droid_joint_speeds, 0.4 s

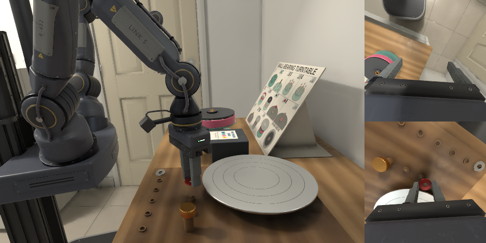R joints 12 21 -18 112 -18 40 -29, 375 -383 61, 0 0 -100, -26 97 0, 31. L joints -16 7 -13 98 -19 78 8, 402 262 267, 0 0 -100, 0 100 0, 110. Torso joints 466. Base. Camera 282 -843 329, 17 95 -28, 98 -20 -8

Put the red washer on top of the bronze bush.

[-0.54, 0.04, 0.11, -0.10, -0.05, 0.27, 0.63, 1.00, 0.00, 0.00, 0.00, 0.00, 0.00, 0.00, 0.00, 0.00, 0.000, 0.000, 0.000, 0.000]
